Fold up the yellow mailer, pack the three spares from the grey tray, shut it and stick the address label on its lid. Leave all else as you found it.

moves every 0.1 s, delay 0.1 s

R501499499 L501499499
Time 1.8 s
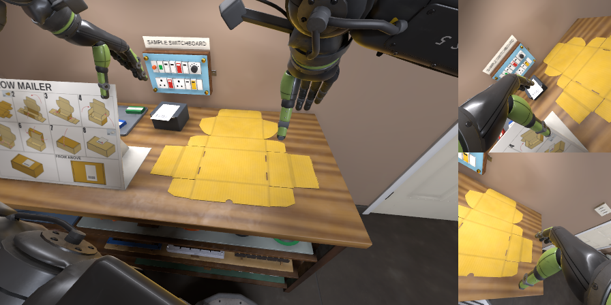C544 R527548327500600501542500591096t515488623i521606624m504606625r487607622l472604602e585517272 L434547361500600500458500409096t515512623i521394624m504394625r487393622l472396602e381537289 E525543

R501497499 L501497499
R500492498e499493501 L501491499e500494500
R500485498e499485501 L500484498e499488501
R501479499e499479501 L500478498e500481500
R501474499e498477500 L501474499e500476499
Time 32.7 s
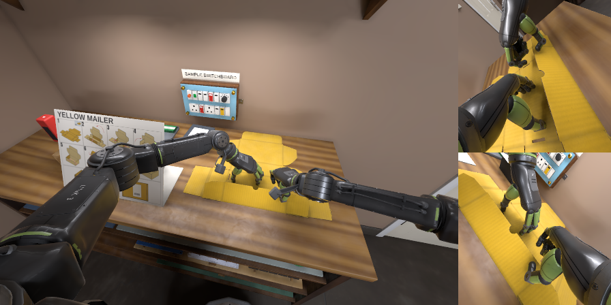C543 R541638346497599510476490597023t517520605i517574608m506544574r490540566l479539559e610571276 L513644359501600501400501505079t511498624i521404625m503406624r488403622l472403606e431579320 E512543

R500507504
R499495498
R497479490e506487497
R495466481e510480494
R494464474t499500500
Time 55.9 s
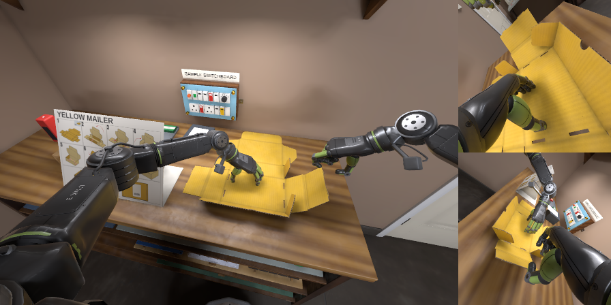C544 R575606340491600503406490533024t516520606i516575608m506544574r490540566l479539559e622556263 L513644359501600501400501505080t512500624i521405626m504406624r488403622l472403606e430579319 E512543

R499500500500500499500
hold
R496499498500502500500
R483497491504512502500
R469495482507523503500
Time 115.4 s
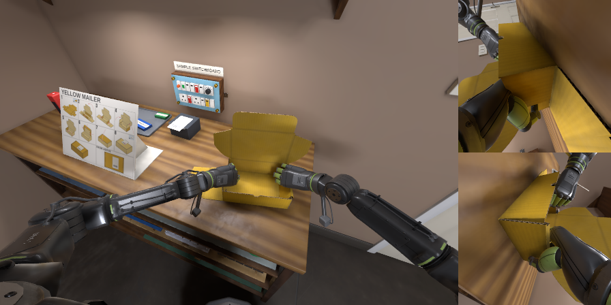C544 R554638358514569571402501518016t515539623i521572625m504569625r487567622l472567610e611596258 L498638365511550586401500512000t517464605i520450608m506455562r490457556l478458551e403600295 E512543

R498499499500500500500m500495499r501497499l500499500
R496498499t503514494m500495499l500499500
R495498499500500500500t503513495
R495501499501500500500l500499500
R495505499
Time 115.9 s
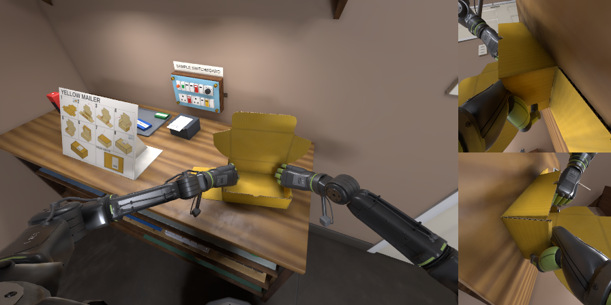C544 R554638358515569571402502519006t514544622i521565623m504565624r488565621l473568609e610596258 L498638365510550586401500512000t517464605i520450608m506455562r490457556l478458551e403600295 E512543

R495507499501500500500t504513495
R495510499500501499500l500499500
R495511499500501499500
R495512499501501499500t506513495
R495512499t504515495i500497500m500498500
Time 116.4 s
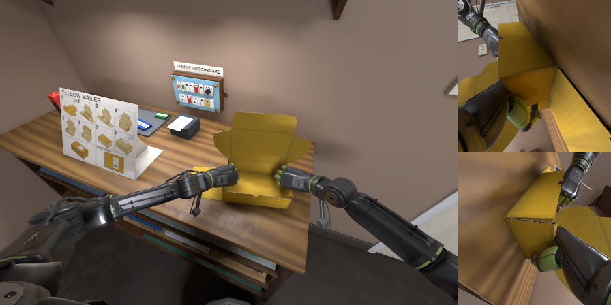C543 R554640358517567572402502521005t513544622i521564623m504564624r488565621l473567609e610598258 L498638366510550586401500512000t517464605i520450608m506455562r490457556l478458551e403600295 E512543

R495512499500500499500t504515494
hold
hold
R495513500501501497500
R495515500502502496500
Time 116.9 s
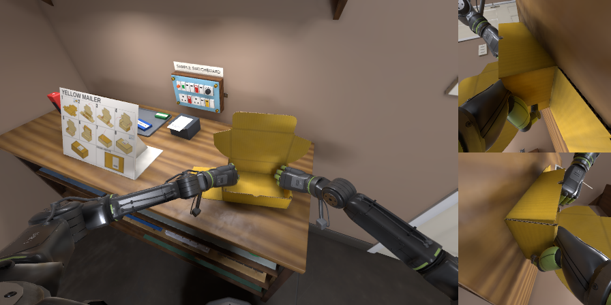C543 R554640358518567572402502522005t512543622i521563624m504564624r488565621l473567609e609599258 L498638366510550586401500512000t517463605i520450608m506455562r490457556l478458551e403600296 E512543

R495516499503502497500
R495516499504501497500
hold
Lt502488494
hold
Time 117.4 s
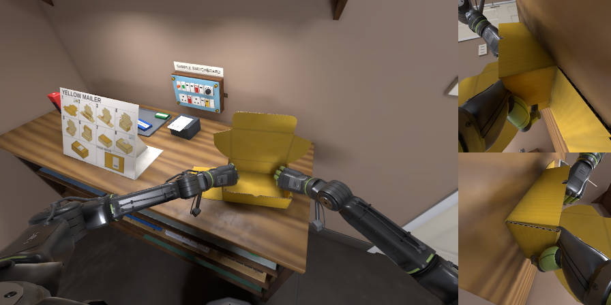C543 R554640358523565573404505526006t511542622i521563624m504564624r488564621l473567609e607602257 L498638366510550586401500512000t517463605i520450608m506455562r490457556l478458551e403600296 E512543

R496515500503499499500
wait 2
R498513500500500497500
R499510500498502496500
R498509500499504495500
R497508500501505494500t507517494i500497499m500497499l500499500
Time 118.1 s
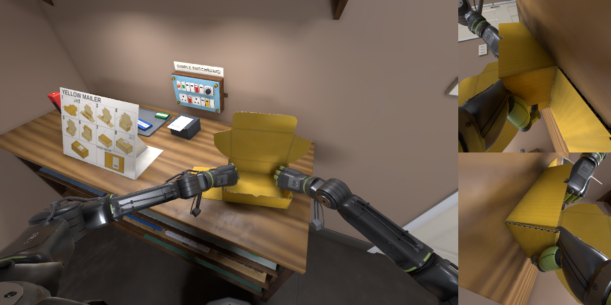C543 R554640358527566570405509528005t510543622i521563624m504564624r488565621l473567609e607602258 L498638366511550586401500512000t517463605i520450608m506455562r490457556l478458551e403600295 E512543

R497509500501504496500t507516494
R497510500500503497500
Rr500499500l500499500
hold
hold
R497512500502503497500
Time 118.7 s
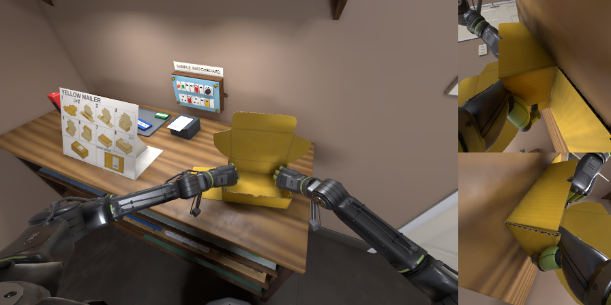C543 R554640358531565570406512531005t511545622i521565624m504565624r488566621l473566609e604604258 L497638366510550586401500512000t517463605i520450608m506455562r490457556l478458551e403600295 E512543

R496514500503503497500
R496514499502503497500
hold
hold
R498510500501498501500
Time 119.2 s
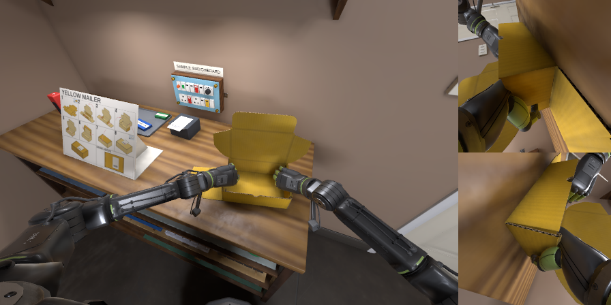C543 R554640358531564570406512531005t511545622i521565624m504565624r488566621l473565609e604605258 L497638366510550586401500512000t517463605i520450608m506455562r490457556l478458551e403600296 E512543

R498507500500494504500t506513495i500497499m501496499 Lt502490495i501510493
R499508500501494504500t506513495i500498500m501498500
R501510500502495504500i499500500 Lt502491496i501509494
R501512499504497502500t505514495
R501513499505498501500i500499500 Li501508494
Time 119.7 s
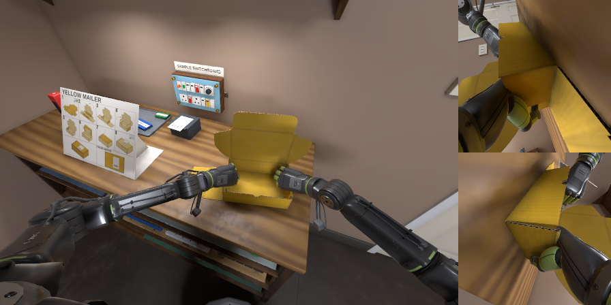C543 R554640358522566572403505525008t511541623i521564624m504564625r488565621l473565609e608601258 L498638366511550586401500512000t517463605i520450608m506455562r490457556l478458551e404600295 E512543

Rt505514495
R501514499503496500500
hold
R502514498
hold
R500515499505497499500
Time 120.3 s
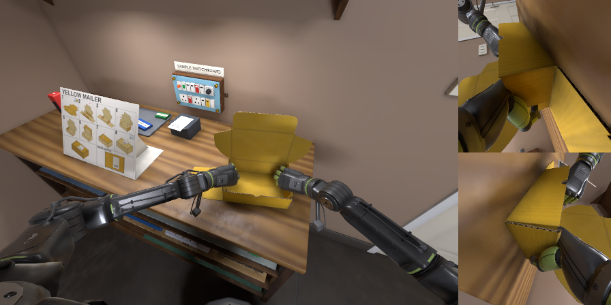C543 R554640358522565573403505525008t512541623i521564624m505564625r488565621l473565609e608602257 L498638366510550586401500512000t516463605i519449608m506455562r490457556l478458551e404600296 E512543

R499516499506498498500
R500516498506498499500
R500516498
hold
hold
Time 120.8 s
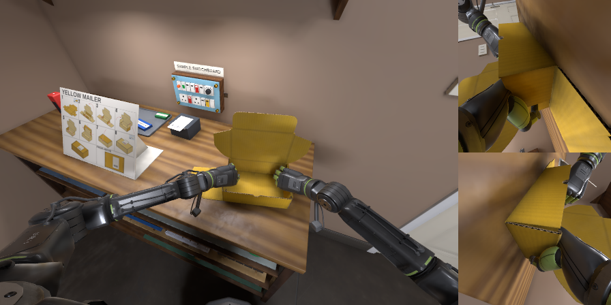C543 R554640359523563574404505526008t513541624i521564624m505564625r488565621l473565609e607603256 L498638366510550586401500512000t517464605i519449608m506455562r490457556l478458551e404600296 E512543

R500517498506497499500
R500518497508497499500
hold
hold
hold
R501519497508498498500
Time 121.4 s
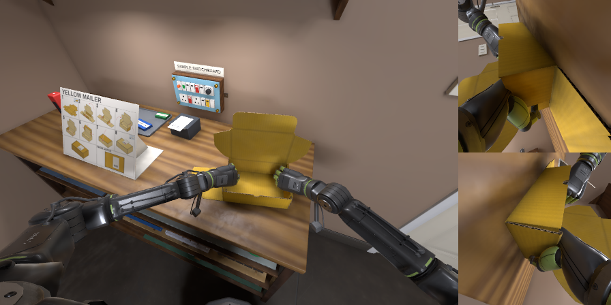C543 R554640359523562575404504526008t514540624i521564624m505564625r488565621l473565609e607603256 L498638366510550586401500512000t517464605i519449608m506455562r490457556l478458551e404600296 E512543

R501520497510498498500
hold
hold
hold
R501517498503498498500t502518493i500498499m500498499 Lt502490495i502509493
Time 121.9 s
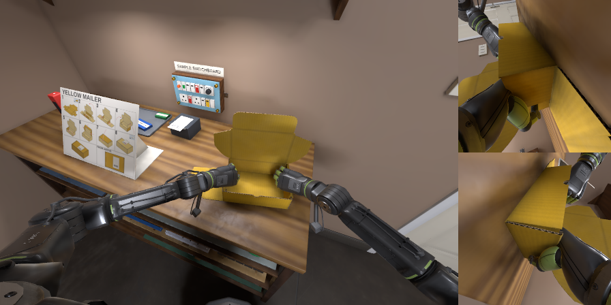C543 R554640359524560576404504526008t515540624i521564624m505564625r488565621l473565609e607604255 L498638366510550586401500512000t517464605i519449608m506455562r490457556l478458551e404600296 E512543

R502514499499498499500t503524489i500494498m500496498r500499500 Lt503486493i503513491
R501511500501498500500t505524489r500498500 Lt503485492
R501510500503499499500t505524489i499493498m500495499l500499500
R500510500502499500500 Li503513490
R500509500r500498499
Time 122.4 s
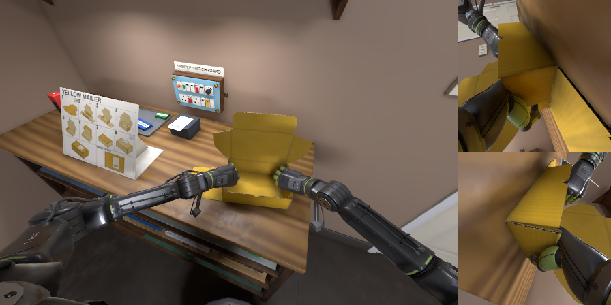C543 R554640358525564573404507527006t513542623i521563624m504564624r488564621l473565609e607603257 L498638366510550586401500512000t517463605i519449608m506455562r490457556l478458551e404600295 E512543

R500509500501498500500m500495498
R500508500
R500508500501498500500
Rr500499500
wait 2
R500511500503498500500r500498500
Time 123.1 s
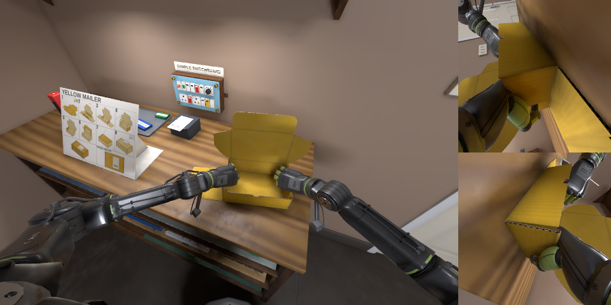C543 R554640358525564572404507527005t512543623i520562623m504563624r488564621l473564609e607602257 L498638366510550586401500512000t517463605i519449608m506455562r490457556l478458551e403600295 E512543

R500513499505498500500
R500515499507498499500
R500517499508498499500r500498499
R501518499507497499500
Rt505524489
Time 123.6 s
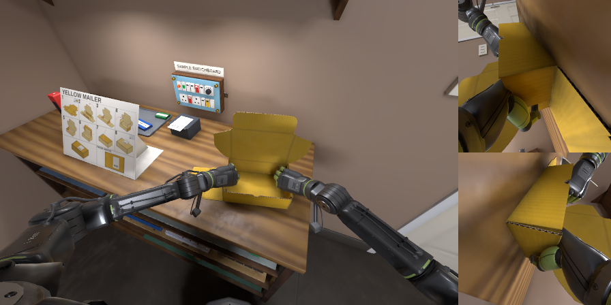C543 R554640358526561575404506528005t513542623i520562623m504563624r488564621l473564609e607604255 L498638366510550586401500512000t517463605i519449608m506455562r490457556l478458551e404600296 E512543

hold
hold
L500505503497500501500t501492497i501507496
L500504503492500501500t500499500i500501500
L499502504486499502500t500502500i499498500
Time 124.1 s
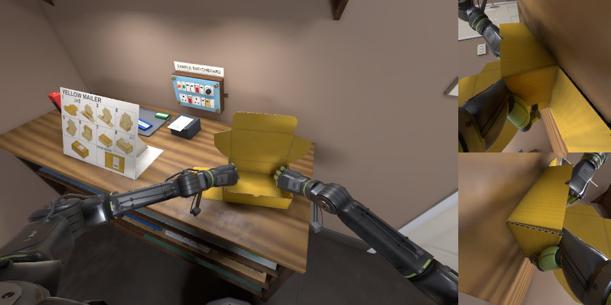C543 R554640358525561575404506528005t513542623i520561623m504563624r488563621l473564609e607604256 L498638366510554584401500512000t516463605i521449608m506455562r490457556l478458551e404598297 E512543

L497501503480500503500t500505500i498496500
L494499500475500504500t500510500i498485499m500500502r500501502l500501501
L492496494473500504500t499520501i497480500m500501508r500502504l501503503
L491493488477500502500t499514501i498482500m500501507r500501503l501502505
L491491483484499501500t501506500m500500507r500501506l500501503
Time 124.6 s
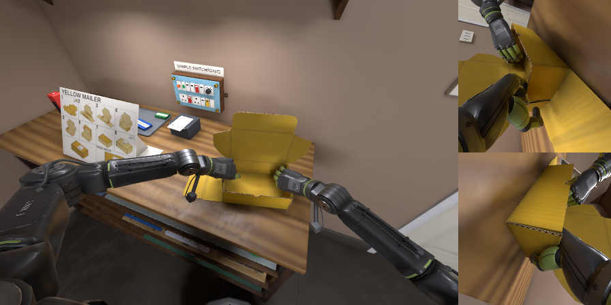C543 R554640358524562575404506527005t513543623i520562623m504563624r488564621l473564609e607604255 L495639362506583556401499512020t516479607i517432608m507456567r490459559l479460553e404580308 E512543

L490491481487499500500t501499500m500501505l500500502
L492491482488499500500m500501504r500501505l500500502
L504495489492499500500r500500502
L519500494r500500502l501500502
L526501497m500500501
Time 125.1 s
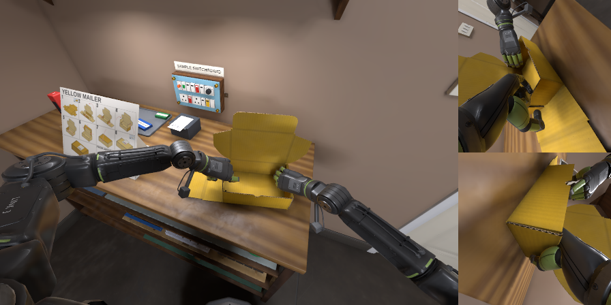C543 R554640358524561575404505526005t513543623i520562623m504563624r488564621l473564609e608603255 L494635353506592538401502510024t517480607i517426608m507457574r490460565l478461557e401575308 E512543

L525499498l500500502
L509490500l500500502
L492481501
R501517498 L489484502
L495494501
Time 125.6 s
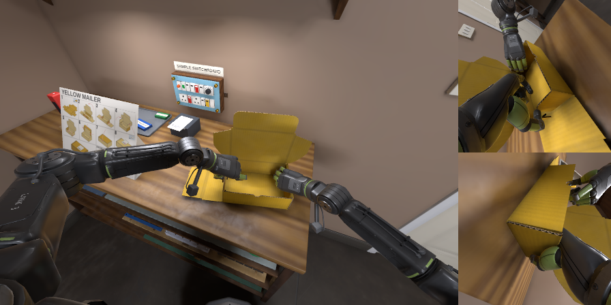C543 R554640358523561575404505526005t513543623i520563624m504564624r488564621l473564609e607603255 L498630353505592538400502510024t517480607i517426608m506457574r490460566l479461560e405575310 E512543

hold
hold
hold
hold
L501500501
L501501501
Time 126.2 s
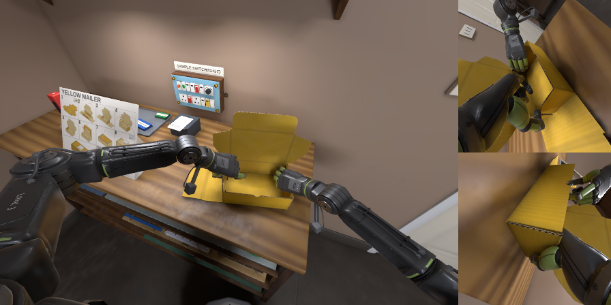C543 R554640358523562575404505526005t513543623i520563624m504564624r488564621l473564609e608603255 L497630353505592538401502510024t517480607i517426608m506457574r490460566l479461560e404574310 E512543

L501501501
hold
hold
R500509497502498501500t504518492i500495499m500496499r500498500 L491479503496499500500
R499502496498496503500t501507498i500498500m500499500r500499500 L479462507492499499500
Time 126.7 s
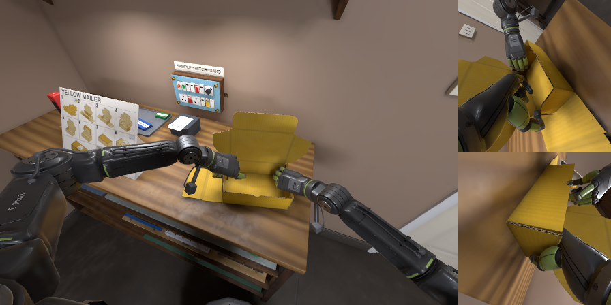C544 R554640358523562575403505525005t513543623i520563624m504564624r488564621l473564609e608603255 L497630353505593537400502510024t517480607i517426608m506457574r490460566l479461560e404574310 E512543

R500498497498496504500t501499500i500501500m500501500r500501500l500501500 L466467512491499498500e481482491
R500495497499496504500t501497500i500503500m500503500r500503500l500503500 L455482514491498498500e479488487
R500492498499497503500t501495500i500505500m500505500r500505500l500504500 L449495515491498498500
R500488498496497503500t502477500i500518501m500516500r500515500l500513500 L448505514490498498500
R500477494487497505500t502476501i500515501m500513501r500511500l500512500 L450514512490498498500
